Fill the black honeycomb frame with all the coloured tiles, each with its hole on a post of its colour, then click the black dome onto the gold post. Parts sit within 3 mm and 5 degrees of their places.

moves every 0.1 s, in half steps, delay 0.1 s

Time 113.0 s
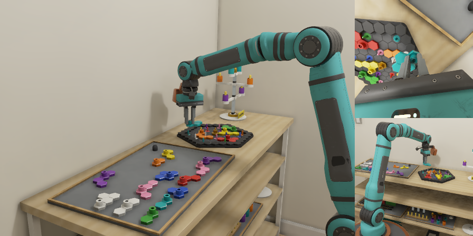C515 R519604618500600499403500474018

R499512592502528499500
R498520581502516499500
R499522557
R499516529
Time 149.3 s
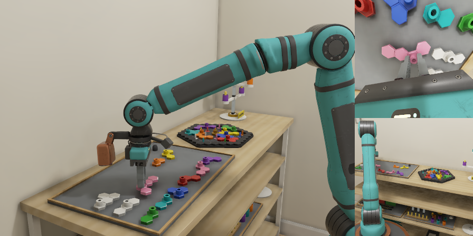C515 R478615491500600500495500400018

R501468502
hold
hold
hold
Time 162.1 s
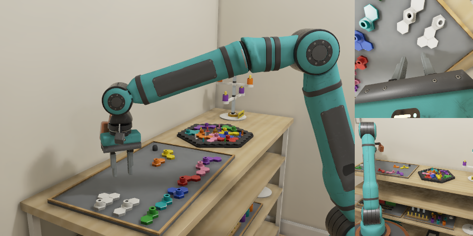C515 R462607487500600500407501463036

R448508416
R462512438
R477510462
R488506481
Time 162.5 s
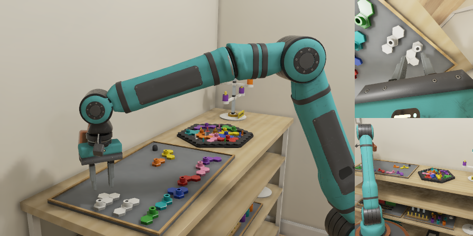C515 R452609470501600500408501460036

R497504493
R501502497
hold
hold
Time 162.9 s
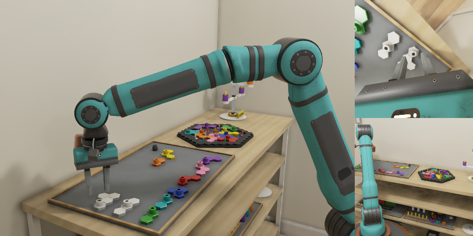C515 R450611468500600500408500461036

hold
hold
hold
R502496506
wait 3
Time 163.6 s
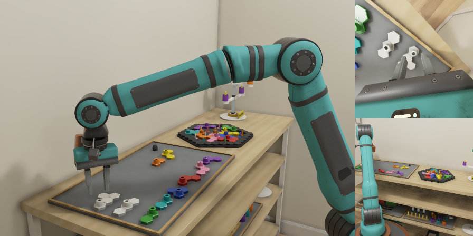C515 R450611468500600500408500461036

R503508501
R503520501
R503530503
R503534503
R503530501
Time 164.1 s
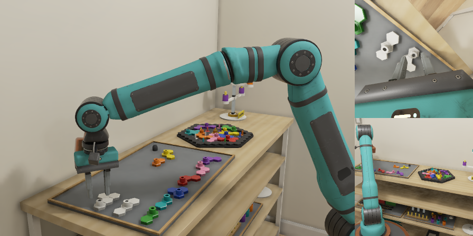C515 R450614468500600500408500461036

R503524501
R503514501
R503508501
hold
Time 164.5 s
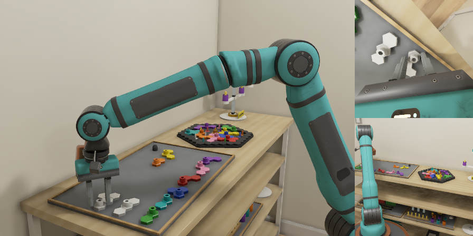C515 R450620468500600500408500461036

hold
R501496502500500500464
hold
hold
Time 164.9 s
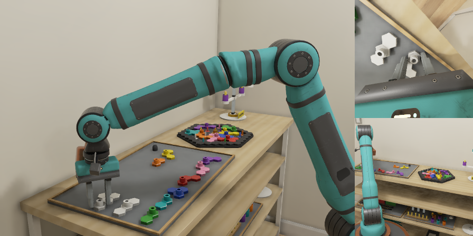C515 R450620468500600500408500461034

hold
R503496501
R503490501
R503480501
R503464501
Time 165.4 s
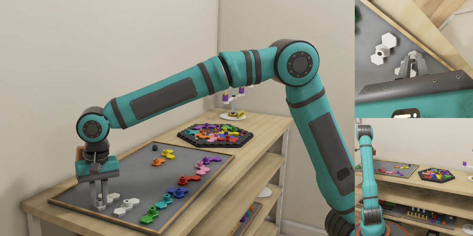C515 R450620468500600500408500461017

R503452501
R503446501
R501452502
R501468502
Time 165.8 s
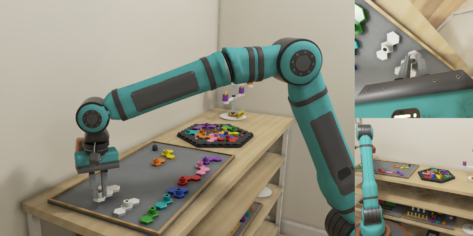C515 R451612468500600500408500461017

hold
hold
hold
R509490516
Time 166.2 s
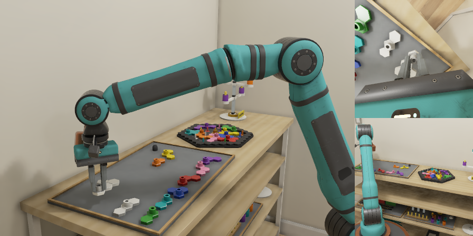C515 R450609468500600500408500461017

R519484533
R535478561
R548478584
R555482602
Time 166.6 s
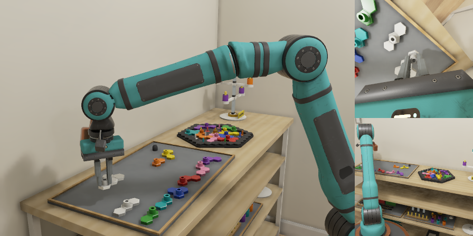C515 R454606476500600500408500461017

R558486608
R561490609
R561490609503500501500
R561492609
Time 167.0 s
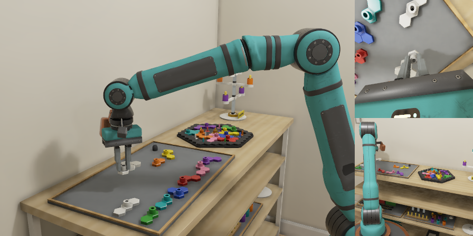C515 R465604496500600499408500461017

R561492609
R561494609
R561494609
R560494607
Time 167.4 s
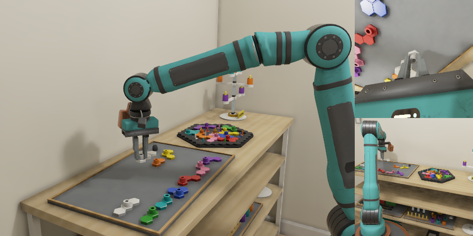C515 R477604517500600500408500461017

R560494607
R560496607
R560496607502502499500
R560498607
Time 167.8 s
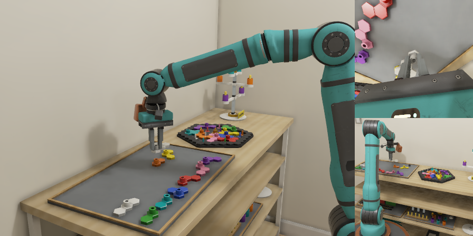C515 R488603537499600500408499461017

R560496607
R561496609
R561496609
R560498607
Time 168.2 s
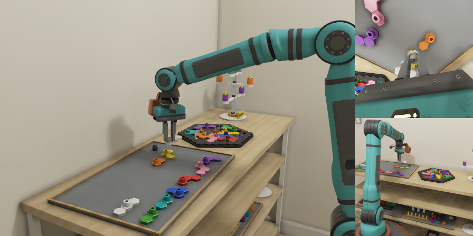C515 R499603558500600500408500461017

R560500607
R560500607
R558500608
R557498606
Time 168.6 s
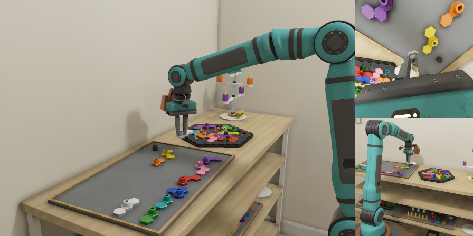C515 R511603579500600500408500461017

R559500605
R560500607
R560500607
R560502607
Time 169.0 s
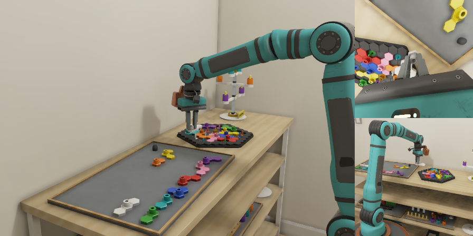C515 R522604600500600500408500461017

R559506605
R556510604
R553512597
R542516577
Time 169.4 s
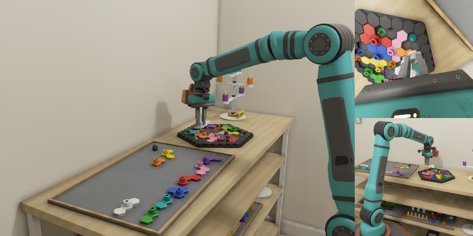C515 R533606620500600500408500461017

R529514553
R516512528
R509508511
hold
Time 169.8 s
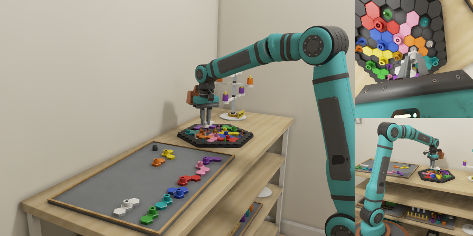C515 R538609630500600500408500461017

R502498499
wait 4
R500496496
hold
hold
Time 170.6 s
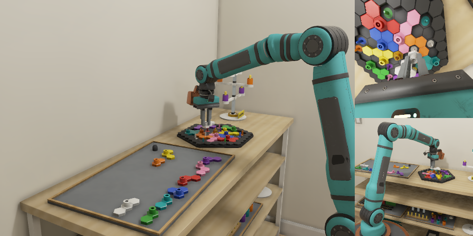C515 R538609630500600500408500461017

hold
R503508497500502500500
R503518497
R504528498
R502530499
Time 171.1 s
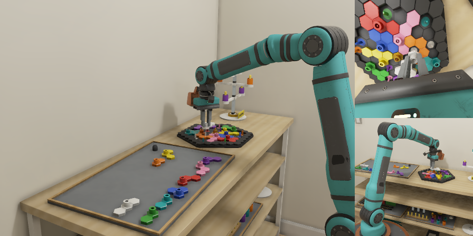C515 R538611629500600500407500462017

R502530499
R501528497
R501522497
R501516497
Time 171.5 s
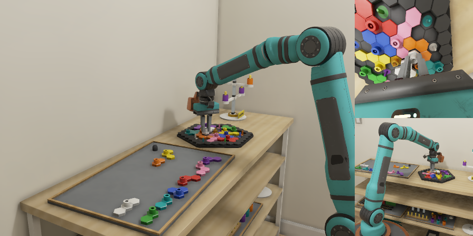C515 R539617630500600500407500462017

R501510497
R502506499
hold
hold
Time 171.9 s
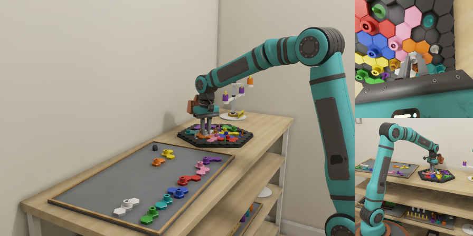C515 R538620630500600500407500462017

R501498497500500500510
R501498497500500500508
hold
hold
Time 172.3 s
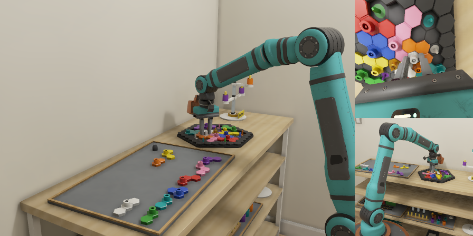C515 R538620630500600500407500462027

R501494497
R501480497
R500462496
R499450487
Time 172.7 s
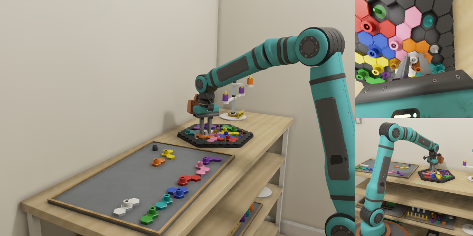C515 R538619629500600500407500462025

R494448472500500500510
R487454440500498500500
R482462408500494500500
R476474384500490500500
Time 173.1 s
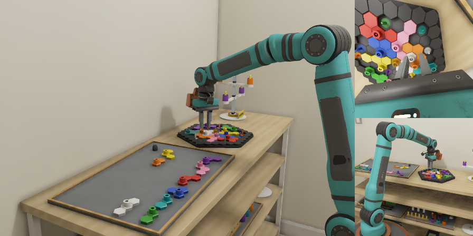C515 R537610622500600500408500461025

R475486378500486500500
R472494377498480501500
R472500377498478501500
R474500376498476501500
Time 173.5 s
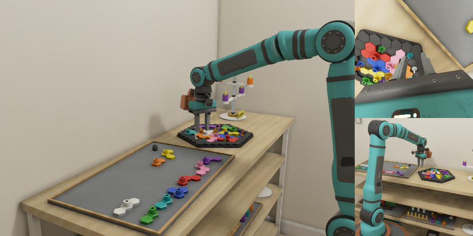C515 R531608599500600500412500452035

R474500376500476500500
R474498374500476500500
R472498375499478503500
R472498375498478501500
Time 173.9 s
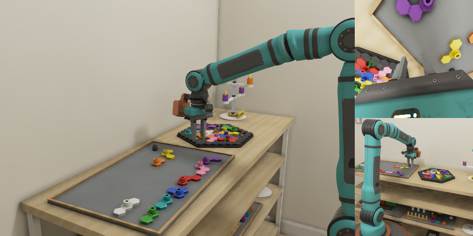C515 R526608576501600501421501439035

R472498377498478501500
R472498375498476501500
R472496377498476501500
R472494375498476501500
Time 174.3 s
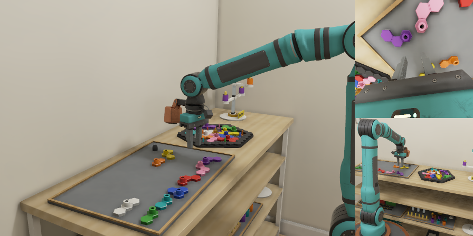C515 R520608553500600501431500428035

R472494375498478501500
R474494374498480501500
R474494376498484501500
R473498379498490501500
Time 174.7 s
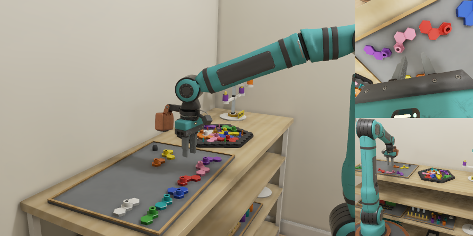C515 R515607529500600501442501419035

R474502385
R479510407498498501500
R485514435
R491514465
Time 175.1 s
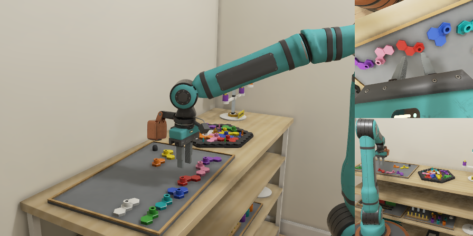C515 R511609509500600501445501417035

R496510482
hold
hold
hold
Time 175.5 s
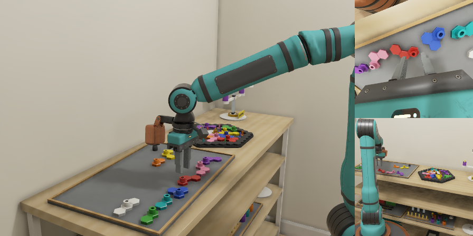C515 R510611506500600500445500417035

hold
hold
hold
R501498502
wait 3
R503508501
R503520501
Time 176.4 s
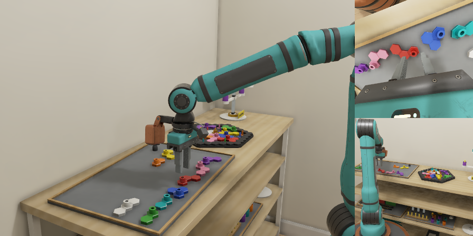C515 R509611506500600500445500417035

R501532502
R501536502
R501532502
R503524501
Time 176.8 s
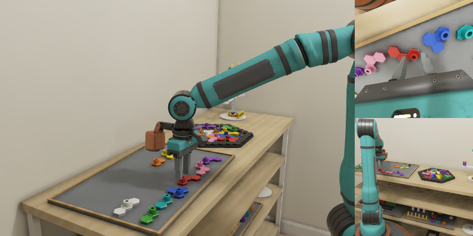C515 R510617506500600500445500417035

R502516499
R502508499
hold
hold
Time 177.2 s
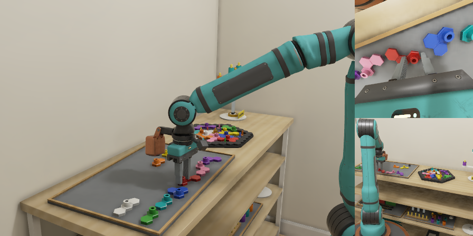C515 R510620506500600500445500417035

R502498499501500502464
hold
hold
hold
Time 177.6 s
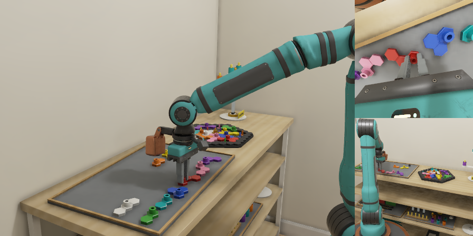C515 R510620506499600500445500417017

R501494502
R501488502
R502474499
R502458499
R502448499
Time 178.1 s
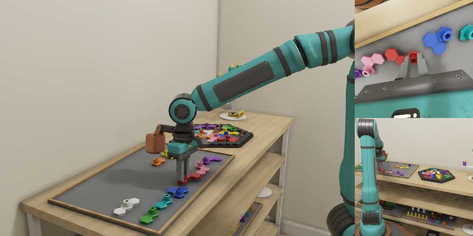C515 R509617506499600500445500417017

R503448501
R502460499
R502478499
R502492499
